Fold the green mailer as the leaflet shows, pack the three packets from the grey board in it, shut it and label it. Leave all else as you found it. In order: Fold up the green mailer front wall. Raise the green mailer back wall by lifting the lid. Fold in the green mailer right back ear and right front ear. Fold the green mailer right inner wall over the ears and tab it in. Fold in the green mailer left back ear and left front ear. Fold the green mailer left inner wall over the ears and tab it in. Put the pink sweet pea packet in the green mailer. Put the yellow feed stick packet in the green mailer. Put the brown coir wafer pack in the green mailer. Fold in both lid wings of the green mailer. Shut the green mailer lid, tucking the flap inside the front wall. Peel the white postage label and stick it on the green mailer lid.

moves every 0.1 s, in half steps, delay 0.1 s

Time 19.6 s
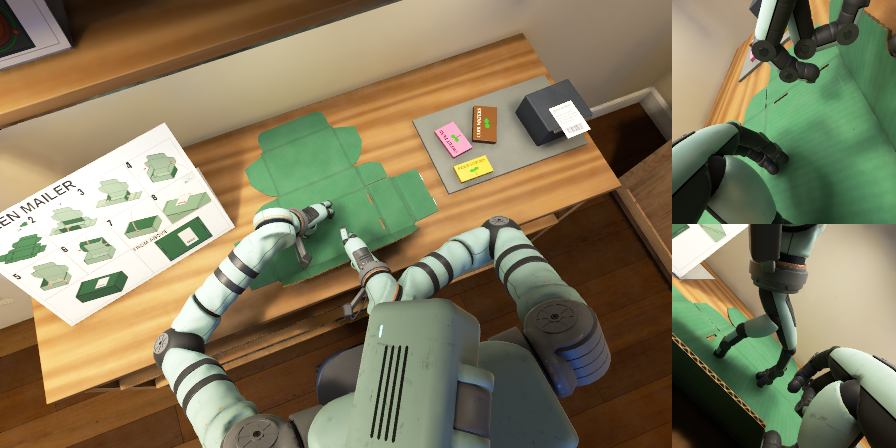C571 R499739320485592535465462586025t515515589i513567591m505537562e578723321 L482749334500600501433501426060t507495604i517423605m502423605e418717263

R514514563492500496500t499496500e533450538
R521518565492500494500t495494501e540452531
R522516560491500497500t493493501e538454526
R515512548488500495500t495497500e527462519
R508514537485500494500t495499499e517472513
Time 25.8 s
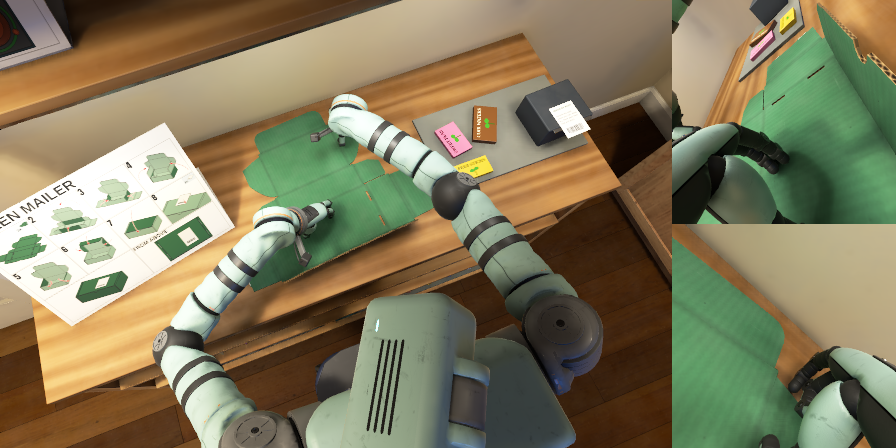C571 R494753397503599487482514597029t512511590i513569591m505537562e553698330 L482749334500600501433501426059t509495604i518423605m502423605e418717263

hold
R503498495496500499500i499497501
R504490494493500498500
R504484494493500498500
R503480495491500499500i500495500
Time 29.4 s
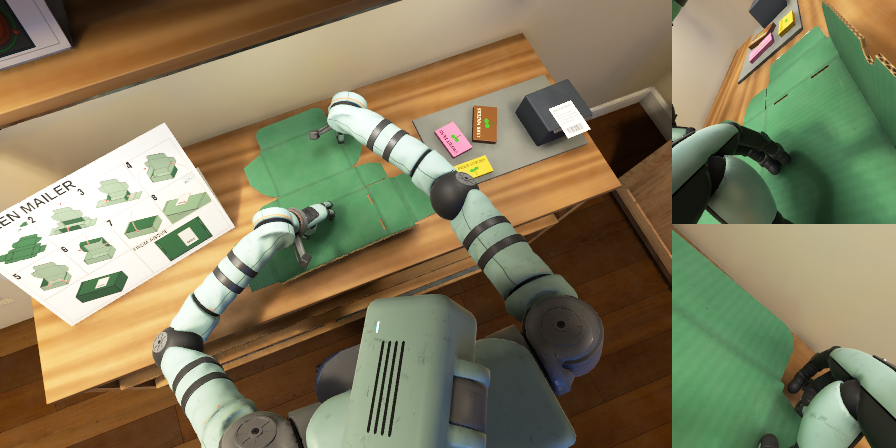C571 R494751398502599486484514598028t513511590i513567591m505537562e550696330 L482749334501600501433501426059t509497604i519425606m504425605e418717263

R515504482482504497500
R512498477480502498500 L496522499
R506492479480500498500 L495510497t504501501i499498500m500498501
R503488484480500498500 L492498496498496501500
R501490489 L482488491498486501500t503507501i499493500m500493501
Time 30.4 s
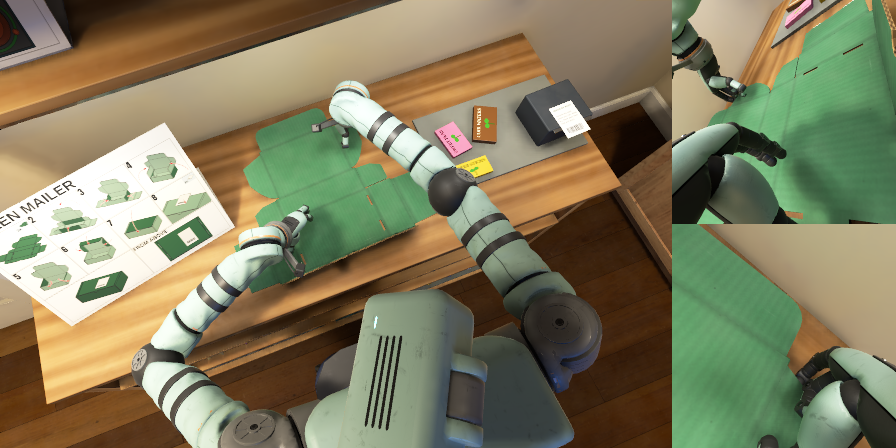C571 R497750393505595468486533594029t513511591i513568591m505537562e549694330 L467744325500600501467501406081t512508604i518414605m504413605e408714251

L411496451498444501500e467494431
L409498454498446501500
L426500459500454500500
Ri500499500 L446504469501466502500
L469518483499482503500
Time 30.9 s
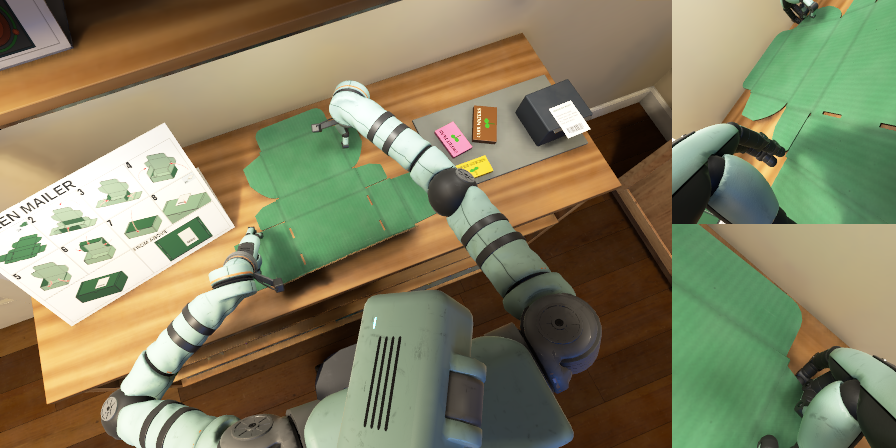C571 R497750393505595468486533594029t513511591i513568591m505537562e549694330 L446744313501600501512501401081t512508604i518413605m503413605e401711233

L489530493498492501500
L499530498
L501526497
L501524497
R503496497 L501530497
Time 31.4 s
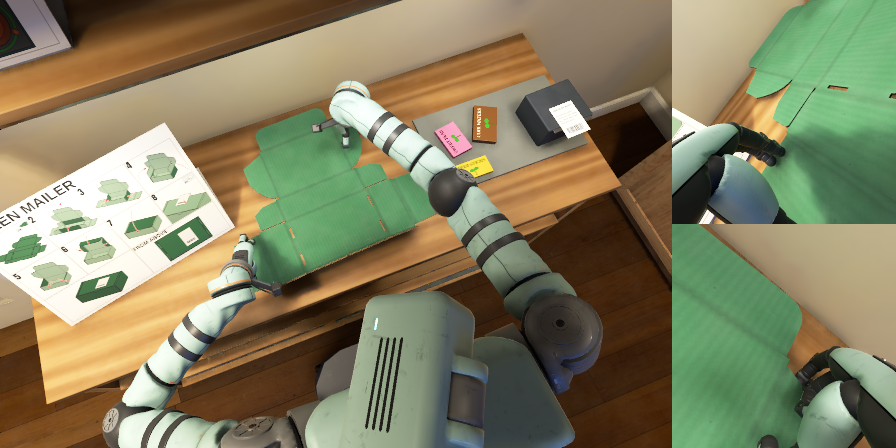C571 R497750392504595468486532594029t513511591i513568592m505537563e548694330 L444750313500600502515502401081t512509603i518413605m503413604e402714230

R501484497497500499500m501500500 L501530497
R498468494496498499500 Lt502499501
R500446487498494501500 Lm501500502
R508430479503490501500 L501530496m501499503
R517418467509484501500e574508520 L501530496
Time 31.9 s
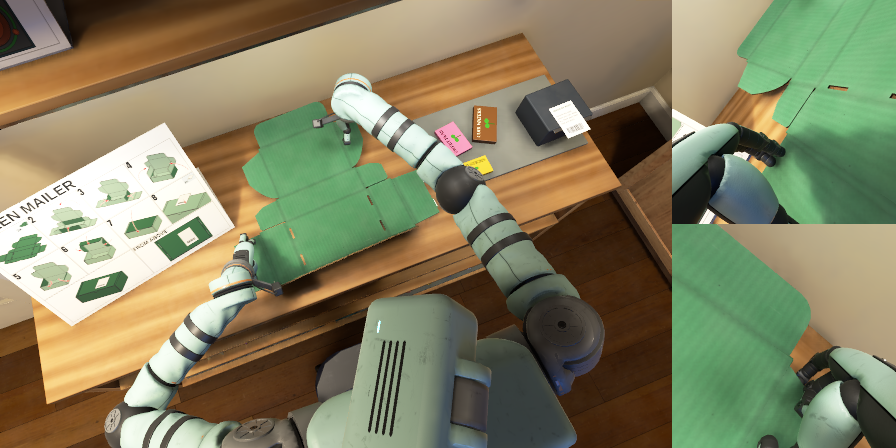C571 R498738389506595468482532593030t513511591i513568592m506537563e555694332 L444750313499600502515502401081t512509604i518413605m503414604e402715230

R523414455514476504500 Lt503498500i500501500
R534416436516462505500i500498499
R544420423515452506500 Lt503497501
R553434409510448505500m499500500 Li500499500m500498503
R555448398506444504500i500497499 Lt504496501
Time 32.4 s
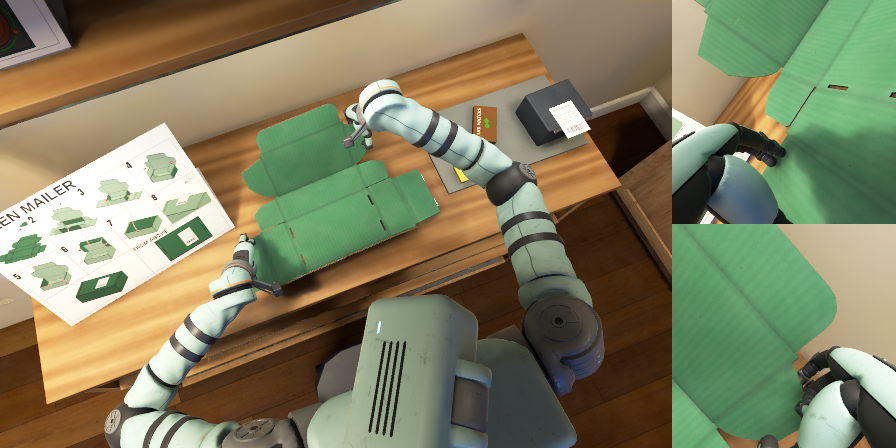C571 R509717371509599486447516583030t513511591i513569591m506537562e582698335 L444750313499600503515503401081t512510603i518413605m503414604e402715230

R554466394497446497500 Lt504496501
R553486392488450489500
R551510393482452483500e555488488 Lt505496501m501498503
R548530396481456479500i500498500e542496488
R540550409482466478500e531510486 Lt505495500
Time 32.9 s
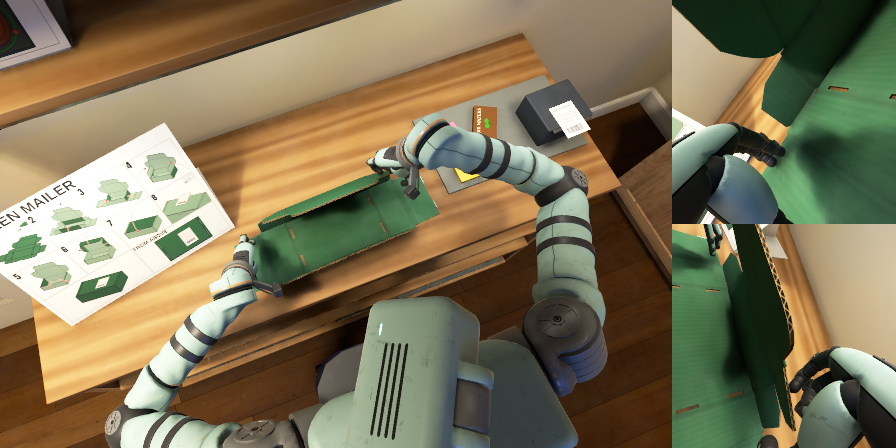C571 R526716341525596487418528549029t513511591i513567591m505537562e601696331 L444750313499600503515503401081t512509603i518413605m503413606e402715230

R527566428486476482500 Lt505495501m501498502
R510574459489482485500i500499501
R494574489492488488500 Lt507496501
R479560519496494493500i500501501 Lt506495501
R469544540i500502501e464540493 Lt507495501m501499501
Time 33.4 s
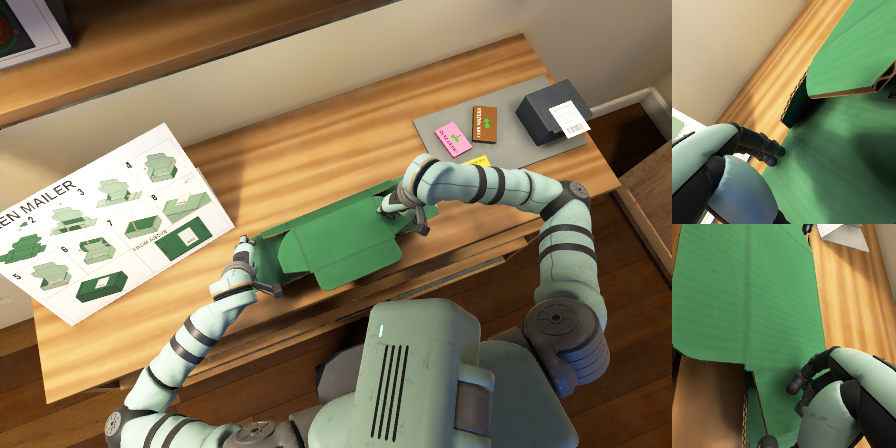C571 R528734332539591485416542534028t513511591i513565591m505537562e601706328 L444749312499600503515503401081t512508603i518413605m503412606e402714230

R469534542i500503501e465534495
R475526533i499503501e473522496
R486516521i499506501e485512499
R495510510499500498500i498509503e495508497 Lm500500501
R498508507i498511503e497504499 Lt507496501
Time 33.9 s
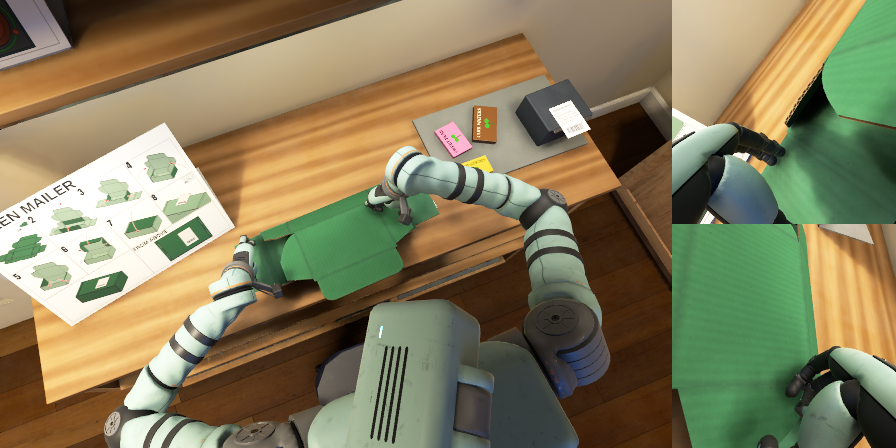C571 R523738338539591485415541533025t513511591i514560589m505537562e595711327 L444750312499600503515503401081t512508603i518413605m504412605e402714230

Ri498513503 Lm500501501
Ri498514503
Ri497515503
Ri497515503 Lt508495501m501501502
Ri497515503
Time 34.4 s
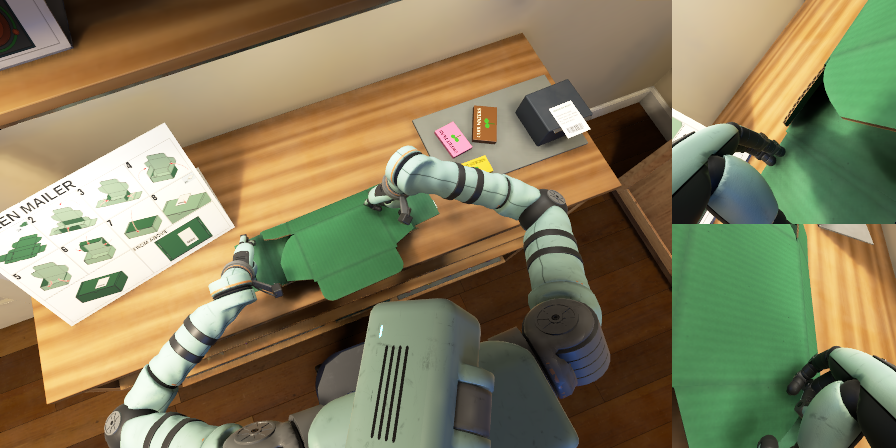C571 R523738338538591485415541533028t513511591i513565590m505537562e595711327 L444750312499600502515502401081t512508603i518413605m503412605e402714230

Ri498514503 Lm501502502
Lm500502502
Ri498514503
hold
hold
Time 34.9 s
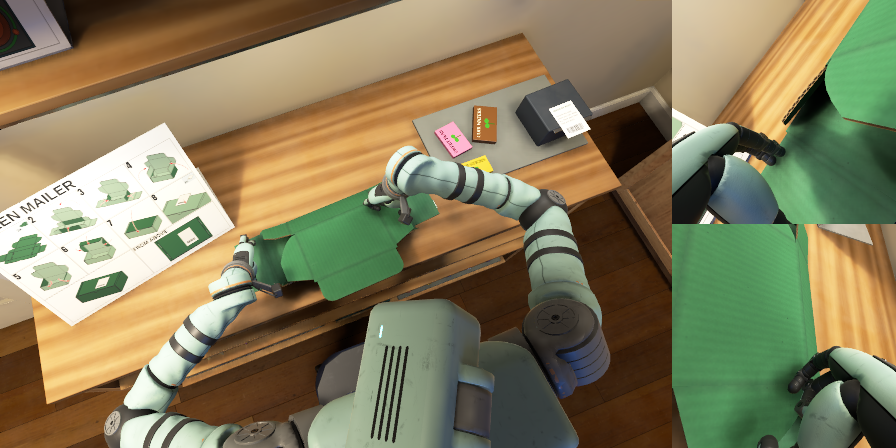C571 R523738338538591485415541533029t513511591i513567591m505537562e595711327 L444750312499600502515502401081t512508603i518413605m503412605e402714230

Lt508495501m500503502
Ri498514503 Lm500503503
Lt509496501
Lm500504503
hold
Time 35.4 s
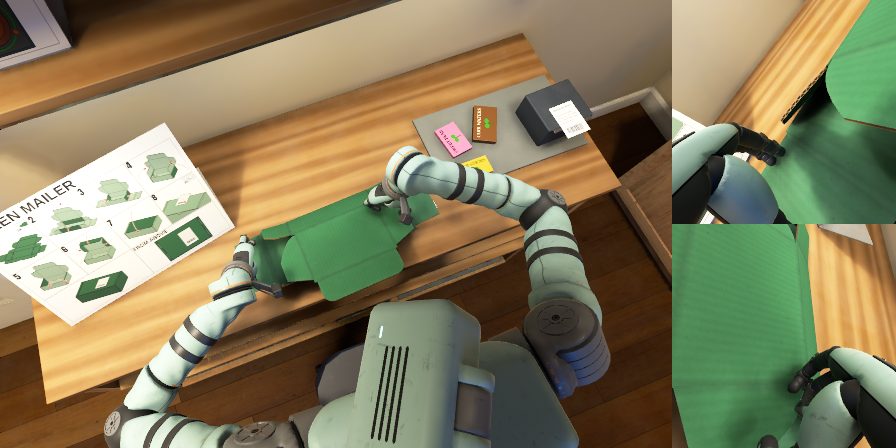C571 R523738338538591485415541533029t513511591i513567591m505537562e595711327 L444750312499600503514503401081t512508603i518413605m503412605e402714230

hold
R502498506499502498500
R505482503500504500500
R513460494501506502500 Lt509495501m500504502
R522438482501508504500i499504500
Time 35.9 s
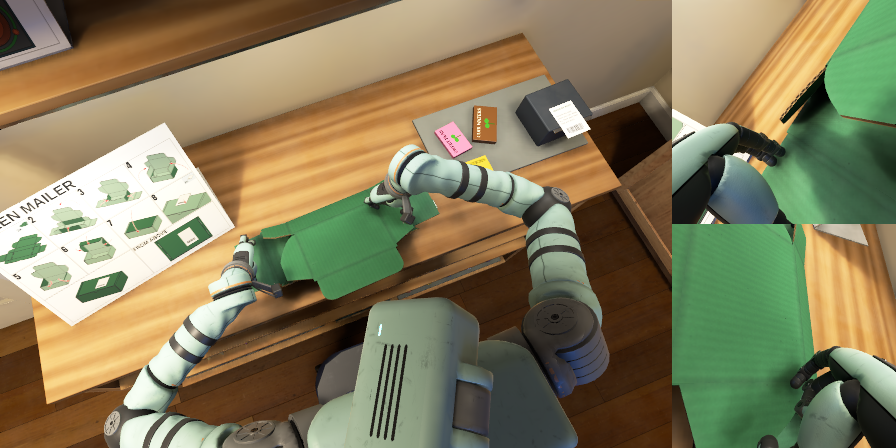C571 R525734337537592485415540536035t513511591i511580594m505537562e598707328 L444750313499600503514503401081t513509603i518413605m504413605e402714230

R521430481502508506500i500498500
R515434489502506506500i501494499e522456510
R501442515502510508500i501492499e505468509
R481450546504516511500i501492498e489478512
R465458572507524515500i501492498e473490513
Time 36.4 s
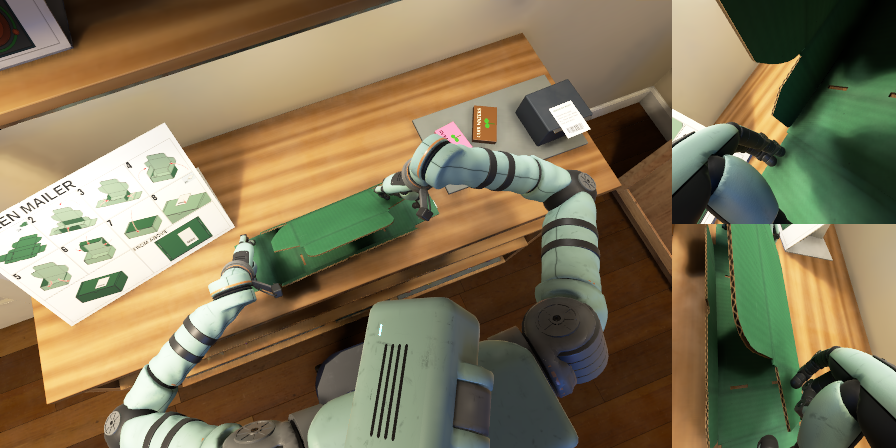C571 R527717338527595485417531546032t513511591i512573593m505537562e601696331 L444750313499600503514503401081t513509603i518413605m504413605e402714230

R456468592512534517500i501494499e462500512
R457482600513540515500i501495499e459508509
R465496600513540513500e460514507
R487506590509534514500i500499500e480522498 Lt508494501
R513514578504528518500i500501500
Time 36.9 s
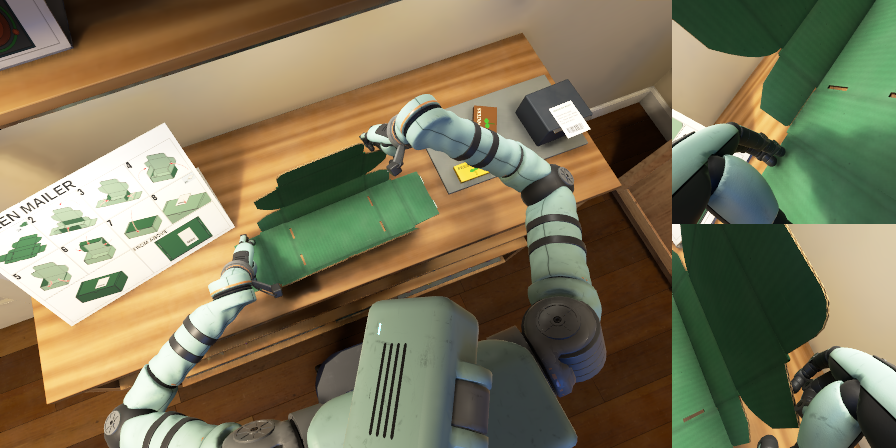C571 R517712363509599487434515573028t513511591i513566591m505537562e592698333 L444750313499600503514503401081t513509603i518413605m504413605e402714230

R534520567499522528500
R551524561497518537500 Lt507494501
R548520550498516532500
R532514534500510521500
R514508518502506512500 Lm500503503
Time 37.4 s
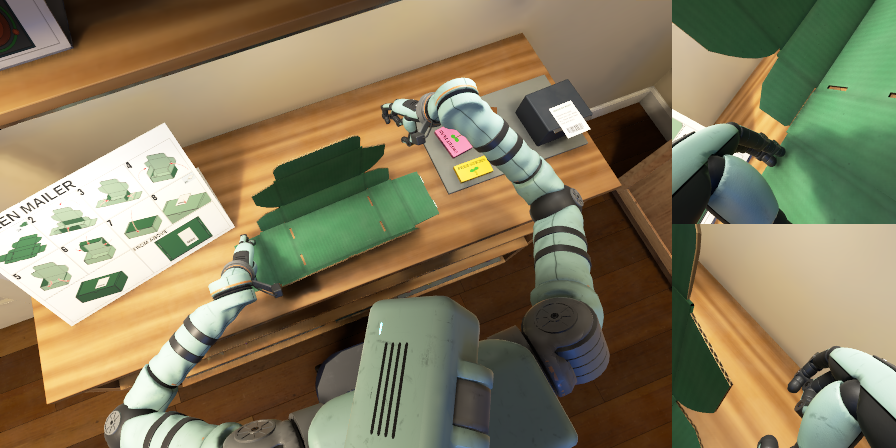C571 R527717378480597486444501583029t513511591i513567591m505537562e601708326 L444750313499600503514503401081t512509603i518413605m503413605e402714230

R502502508
R499500503500500500500 Lt507494501
hold
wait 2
R495502504 Lt506495501
R494502506
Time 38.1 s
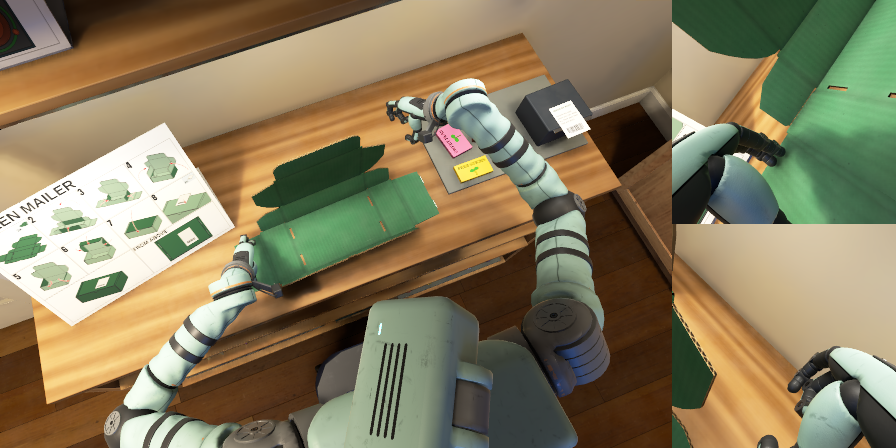C571 R528717378478597486445499583029t513511591i513567591m505537562e602709326 L444750313499600503514503401081t512509602i518413605m503413605e402714230

R494502506
hold
hold
hold
Lm500504502
hold
hold
hold
Lt506494501
hold
hold
Lt505494501
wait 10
Lm501504503
hold
hold
hold
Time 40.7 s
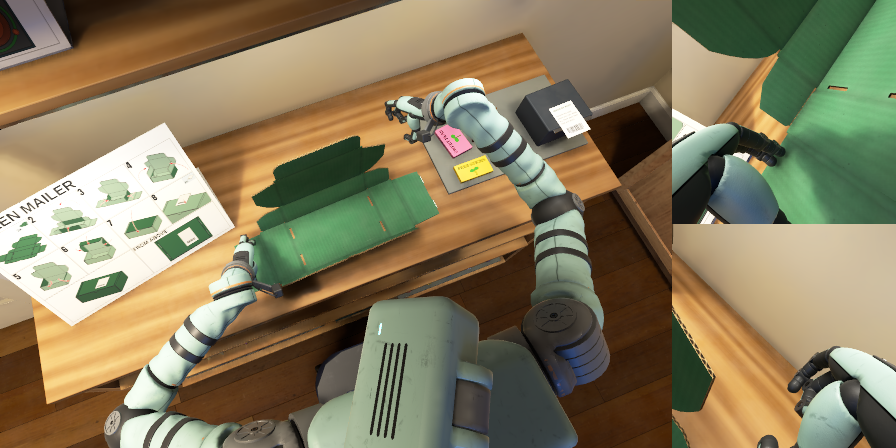C571 R527718379478597486445499583029t513511591i513567591m505537562e601709326 L444750313499600503515503401081t512509602i518413605m503413605e402715230

hold
hold
hold
hold
hold
hold
Lt505494501
hold
Lm500505502
hold
hold
hold
hold
Lm501505503
hold
hold
hold
hold
hold
hold
hold
hold
hold
hold
hold
hold
hold
hold
Lm501506503
hold
hold
hold
hold
hold
hold
hold
hold
hold
hold
hold
hold
hold
hold
hold
Lm500506502
hold
hold
hold
hold
Lm501506503
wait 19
Lm500507503
hold
hold
Lm501507503
hold
Lm501507503
hold
Lm501507503
hold
Lm501507503
hold
hold
hold
hold
hold
hold
hold
hold
hold
hold
hold
hold
hold
R498500501t500498501i500503502
R506502485499496498500t500493507i499509508
R515504468501490497500t500491509i500509509
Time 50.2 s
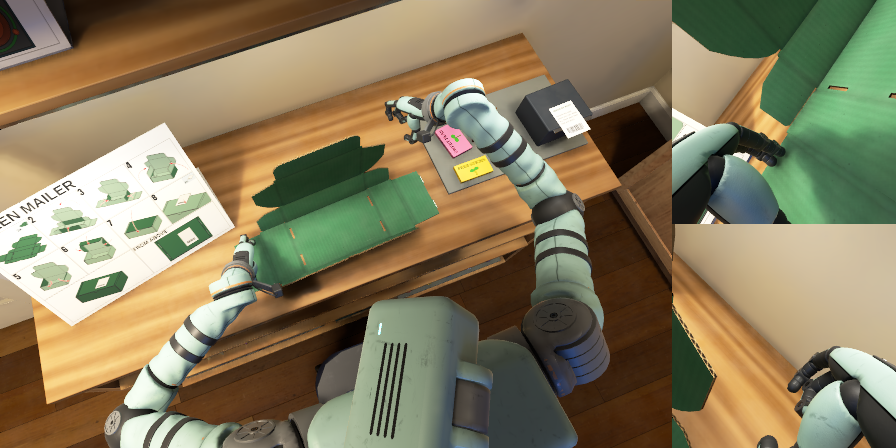C571 R528718377479597486444500583033t513508592i513571594m505537562e603709325 L444750313499600503515503401081t512509602i518413605m504413605e402715230

R530506438503482495500i500506506e545514471
R541508411504474492500e560514459 L500530500t504493502i500501501m500508504
R535512407506470492500e560510459 L502518499t505496501i500498500m500504504
R516518413507468489500e542508467 L502504499m500503504
R478524427511462488500e504514486 L500488500m501502502
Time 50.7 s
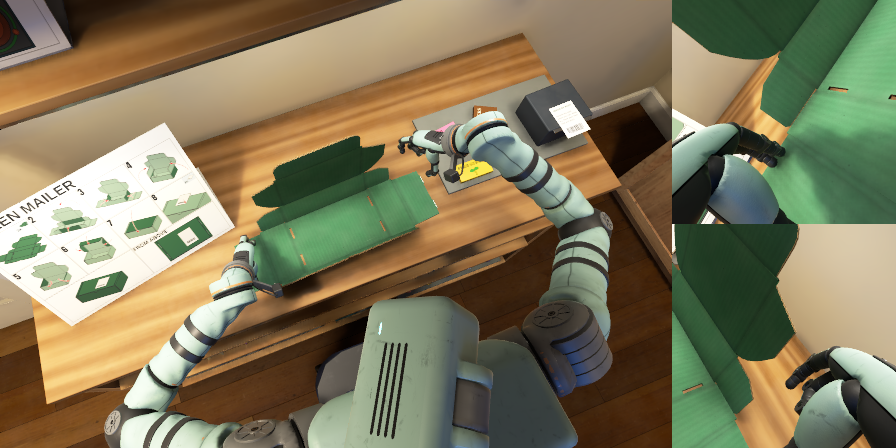C571 R537721355489599489426499567043t513501600i513577600m505537562e617713316 L444749313499600503515503401080t516506603i518412605m503414608e402714230

R442532437513456487500e465524503 L499472498t498503501
R414540444515454489500e435532515 L508456493493500498500t496504500m500498498
R399544449514456491500e417538516 L519448487489498499500t496504500m500496497
R395548456509462495500e408540509 L534438483482496497500m500496497
R398552464504470499500e411538499 L551434483478496497500m500497498
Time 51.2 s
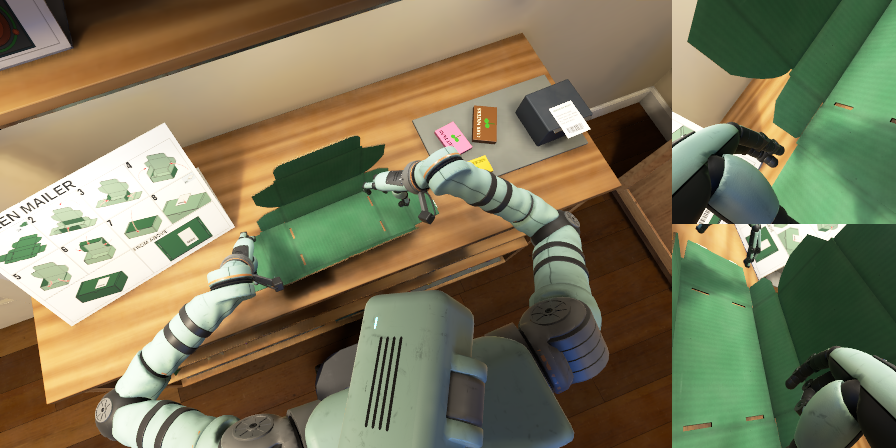C571 R514733341501600499405501532043t513501600i513577600m505537562e599722318 L448737311501600493517493402081t513510603i518411604m504412606e400707239

R419554472500478500500e429536489 L570454490476500497500
R443554481501486502500 L585480496475504495500
R472554490501494502500 L601498501473508496500
R492552496 L611510504473510496500
R501542497 L596516505478508497500e564506580
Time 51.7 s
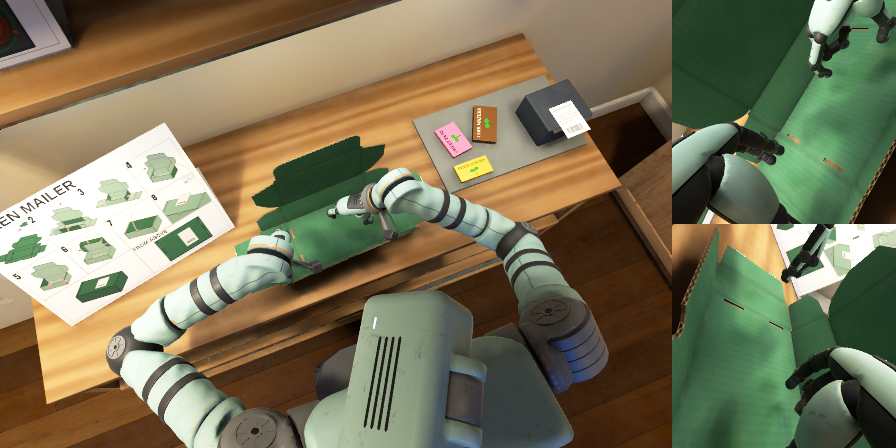C571 R500750336501600500402501521043t513501600i513577600m505537562e588730314 L475733310503595468511468406081t513510603i518411604m504411605e410699266

R503528497 L573522504484506497500
R501516497 L541536503491504497500
L511548509
R500516500 L494538521
Ri501500501 L488520529
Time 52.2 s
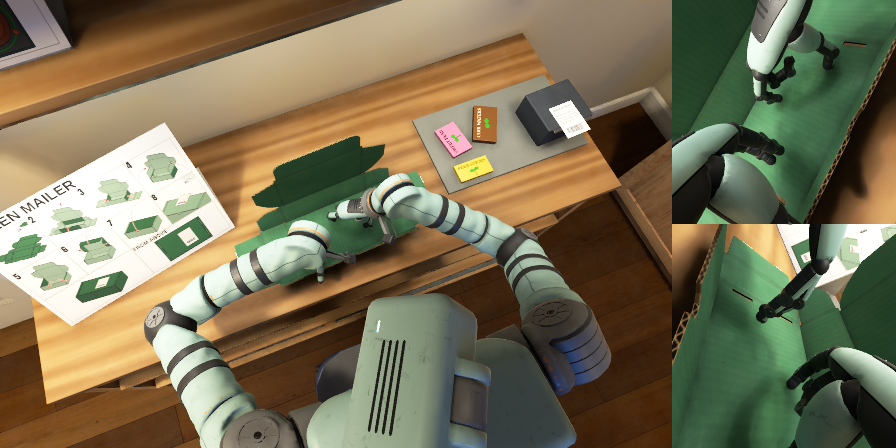C571 R500750336501600500402501521043t512501599i512577599m505537562e588731313 L482742312503592462509462408081t513510603i518411604m504411605e418706272

L490514522
L494516513
Ri501500502 L497518503e507522489
L499520498t500492503
Rt502500501 L499520496t500489504
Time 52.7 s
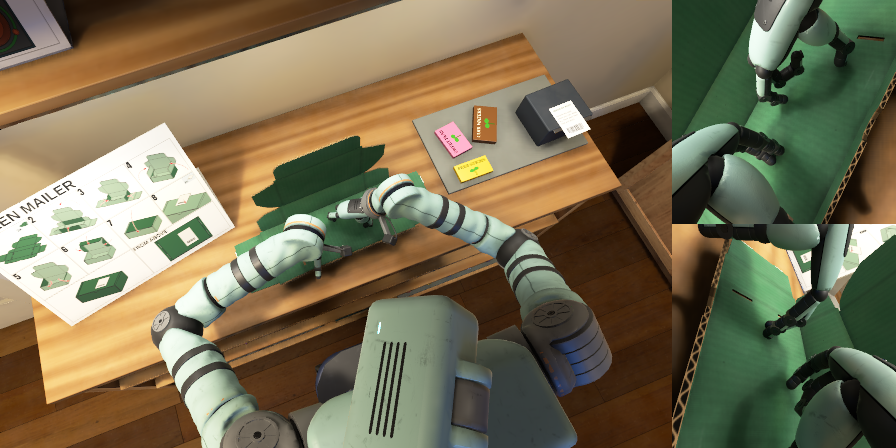C571 R500750336500600500402500521043t512502599i512578600m505537562e588731312 L481745315504593463509462408081t513520600i518411604m503412604e420709271

R501514502 Lt500486505m500498501
R501502502 Lt500484506
R503490501i502499501 Lt499483506m501498502
R508478504496504501500t502499500 Lt499481506
R518472509492510502500t500500499i501500499 Lt499477507
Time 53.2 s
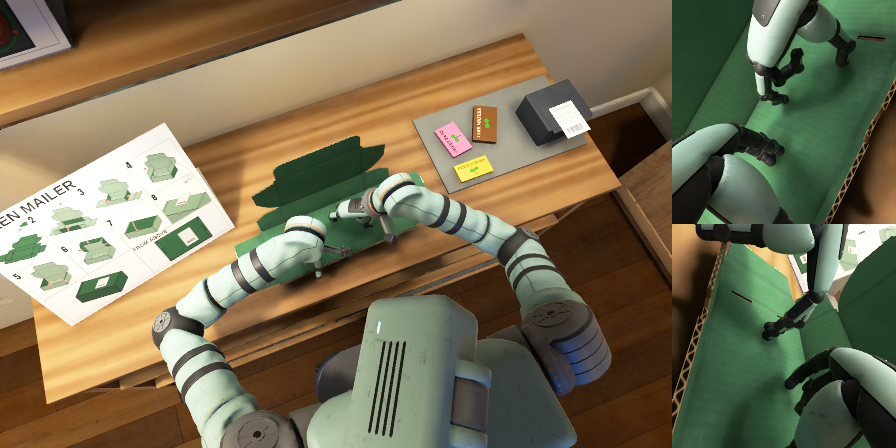C571 R501748336500600499403500522043t514502600i514577602m505537562e589730313 L481745316504593463509463408081t513520599i518411604m503413605e420710271

R542476518484520507500i499500499 Lt499476507m501496501
R564482528475530512500t499500500e554500485 Lt499476507m500495501
R576486532469536514500e562502476 Lt499476506
R581486535467540515500e565496475 Lt499475506
R576488540468540517500e560496472 Lt500473506
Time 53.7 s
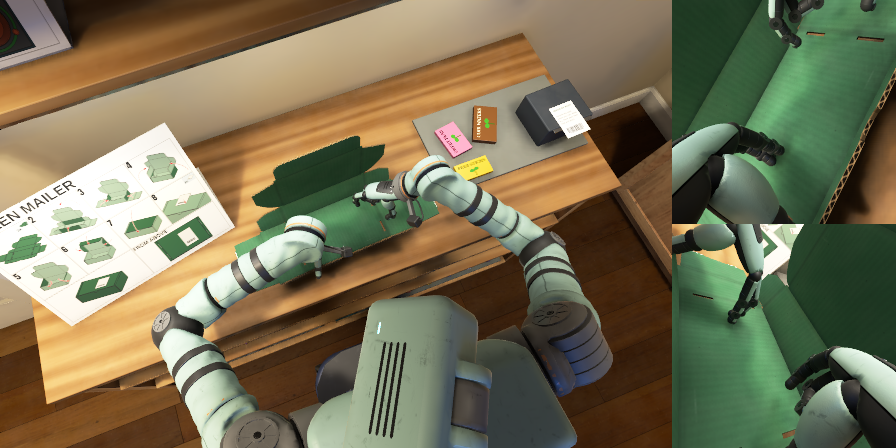C571 R518743343485596477413498550043t513501600i513577601m505537562e604729309 L481744315504593463509463408081t512516601i518411604m503411606e420709271

R567492544471540520500 Lt500473506m501496500
R554494550473542521500 Lt501473506
R545496555476542524500 Lt501473505m502496500
R539500557478542524500 Lt501472506
R534502554480540523500 Lt501470506
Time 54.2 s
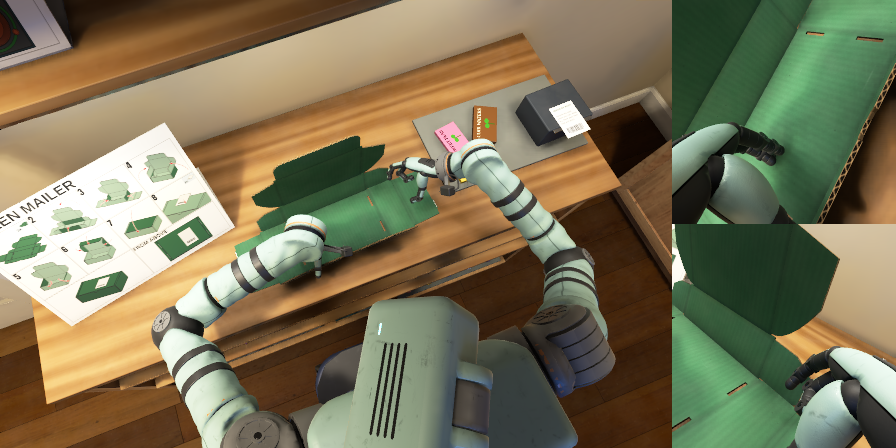C571 R532741356453582466440499580043t513501600i513577601m505537562e613730302 L481744315504592462509462408081t512514602i518411604m503410606e420709271

R512506549485534519500e484520484
R489512544490526514500 Lt501469506
R478514535493518511500
R477512526498512507500 Lt502469505m502497499
R484506516499506503500
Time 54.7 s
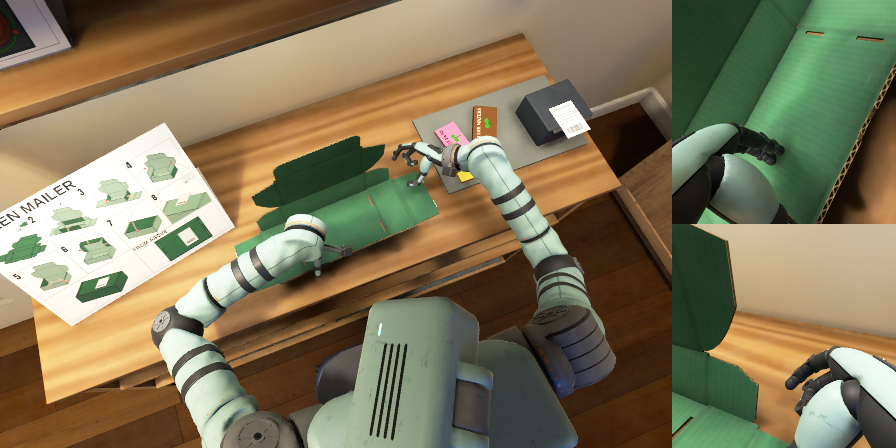C571 R531744367435571471459500591043t513501600i513577601m505537562e607734300 L481744315504592462509461408081t512513602i518411604m503410606e420709271

hold
R498500501 Lt501479502
Lt500494501m501493501
Lt500503501m501491501
Lt500508500m501490501
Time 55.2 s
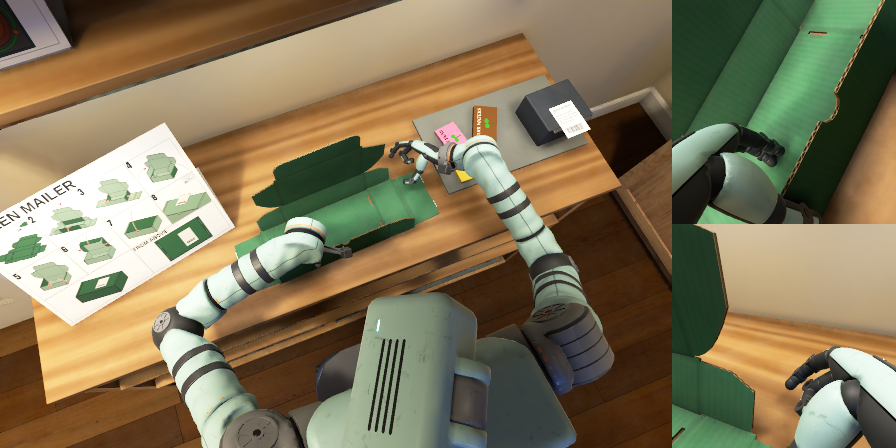C571 R530744368435570471460501592043t513501600i513577601m505537562e607734300 L481745316503594465509465407062t514487608i518411604m504414604e420710270

R499498498 Lt499511499
R501496496 Lt499513498m501489500
Lt499513497
Lt499513497m500488500
Lt500511497m500487499
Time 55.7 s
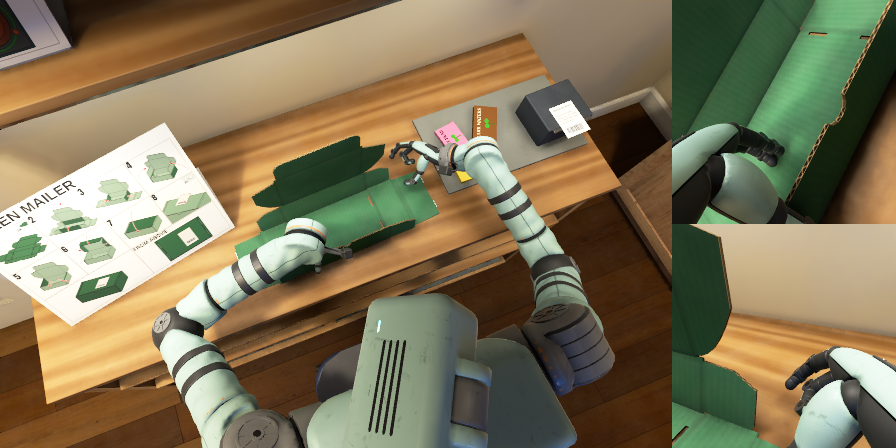C571 R530744367435570471460501592043t513501600i513577601m505537562e607734300 L481745316503594466509465407081t513507604i518411604m504414605e420710270

Lt500508497m500486499
Lt500505498
Lm500485499
Lm500485498
Lt500499500m500484498
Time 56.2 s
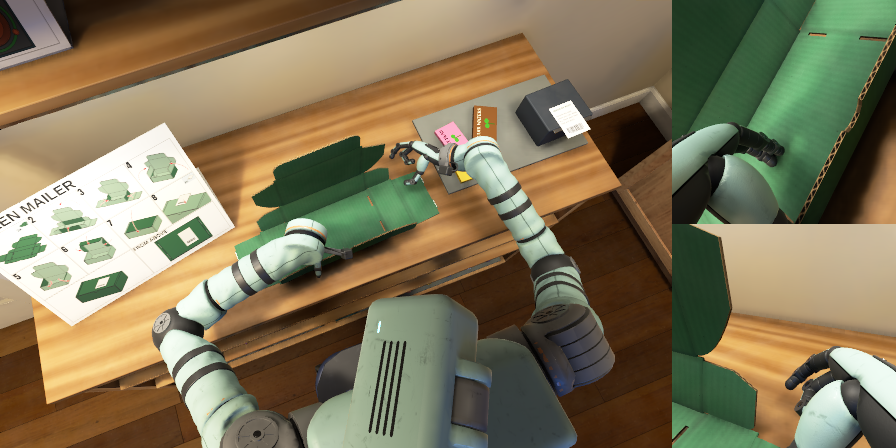C571 R530744367435570471460501592043t513501600i513577601m505537562e607734300 L481745316503594466509466407081t513513602i518411604m504413606e420710270

Lt500497501
Lt500496501m500483497
Lt500496502
Lt500495502m500482497
Lm500482496
Lt500495501m500481496
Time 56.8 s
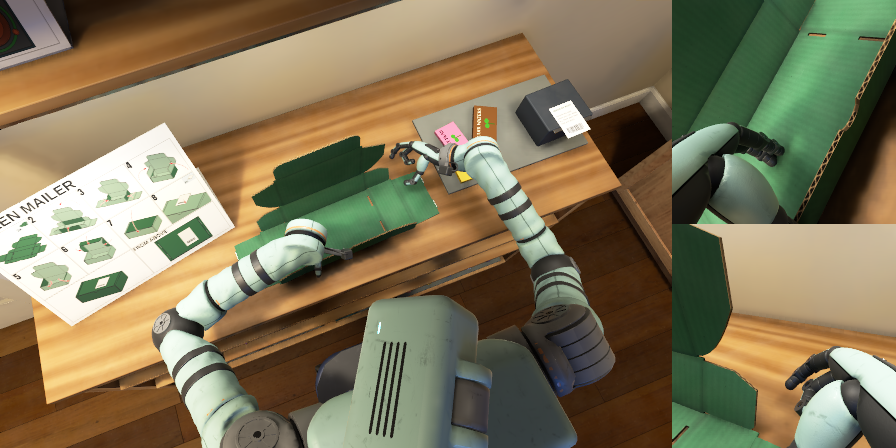C571 R530743367435571471460501592043t513501600i513577601m505537562e607734300 L481745315503594466509465407081t513510603i518411604m503412606e419710270

hold
hold
Lm500480495
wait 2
Lm500479495
hold
Lt501500499m500479494
Lm500478494
hold
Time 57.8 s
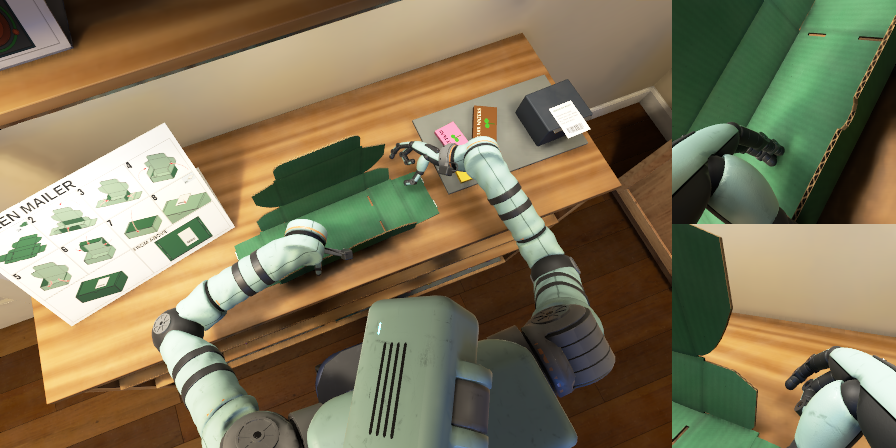C571 R530744367435571471460501592043t513501600i513577601m505537562e607734300 L481745315503594466509466407081t514506603i518411604m503412605e419710270

hold
Lt500499501m500477494
hold
Lt499498500m500477493
Lm500477493
Lm500477493
Lm500477493
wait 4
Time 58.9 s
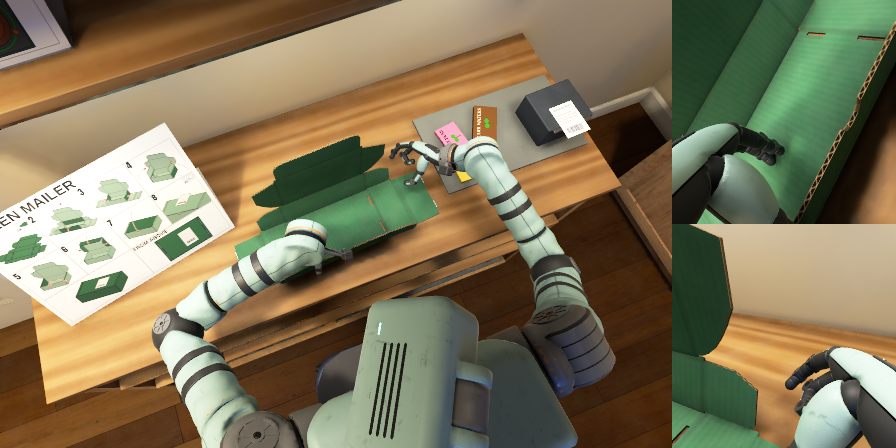C571 R530743367435571471460501592043t513501600i513577601m505537562e607734300 L481745315503594466509465407081t513505603i518411604m503411605e420710270

hold
hold
hold
hold
Lm501477494
hold
hold
hold
hold
hold
hold
hold
hold
hold
Lm500477494
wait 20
R486502496500502500500 L497520499
R473506488 L497524499
R465508478
R467508469502502499500 Lm501476493
R485504454e502520466
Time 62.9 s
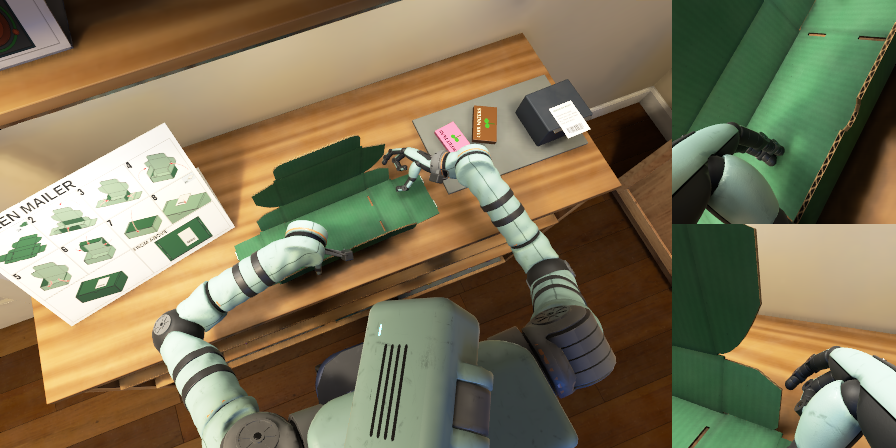C571 R524745362435571473461500592043t513501600i513577601m505537562e605737297 L481745315503594466509466406081t513505603i518411604m503412605e420710270

R504498442e517516456
R502494436e520514458
R487494435e509514463
R464496442e491516473
R450498455e474516483 L497522499489502497500
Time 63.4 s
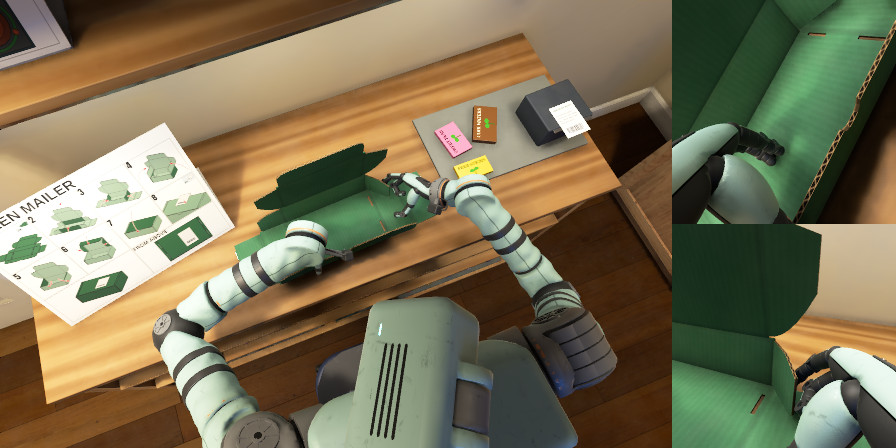C571 R521744344435571474462499593044t513501600i512578600m505537562e607742286 L481745315503594466510466406081t513505603i518411604m503412605e419710270

R453502473e469512495
R465502488i501498500e475508502
R479500499e485504505
R495500504e497500503
R516502510e513496500
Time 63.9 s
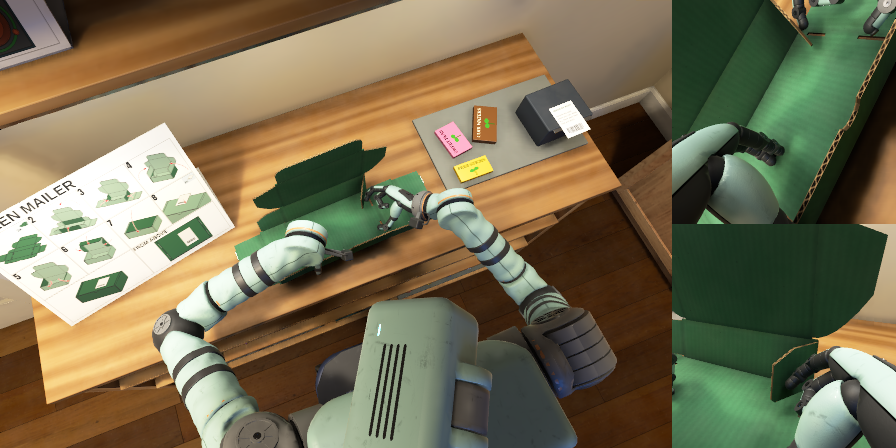C571 R514744340435571473462499592043t513501600i513576600m505537562e602744286 L481745315503594466509466406081t513505603i518411604m503412605e420710270

R535504518e527490498
R564506528e547482495
R589506534i500501500e562476490
R590502523e560476485
R576496507e552478479
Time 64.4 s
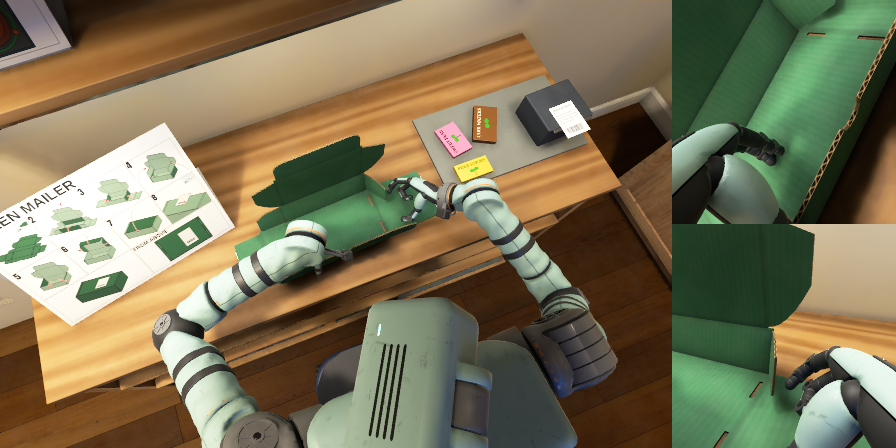C571 R535745346435571473462499592043t513501600i513577600m505537562e615739283 L481745315503594466509466406081t513505603i518411604m503412605e420710270

R554494478e543486465
R529496455e533494452
R495498453e509504463
R467500469e486512488
R454500500e472514518
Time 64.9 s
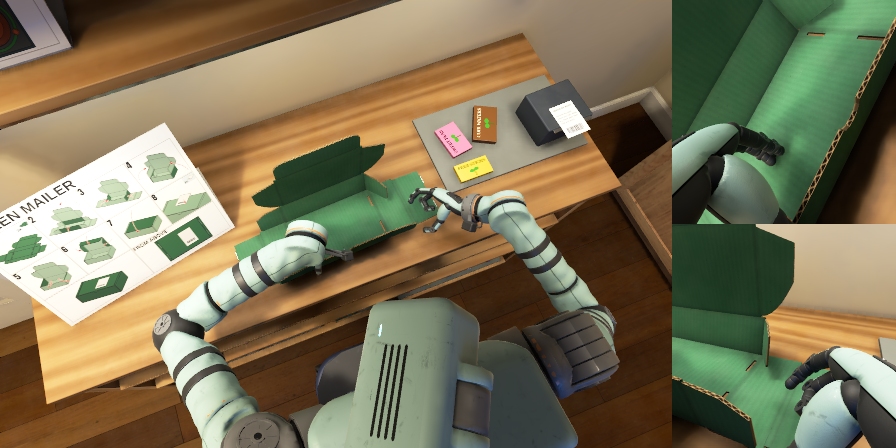C571 R537744336435571474462499592043t513501600i513577600m505537562e620739275 L481745315503594466509466406081t513505603i518411604m503412604e420710270

R453500530e465510541
R457500550e462504550 Lm501477494
R461500555e462502550 L497522499
R455500531499504498500e460508532
R449500504500506500500 Lt500502501
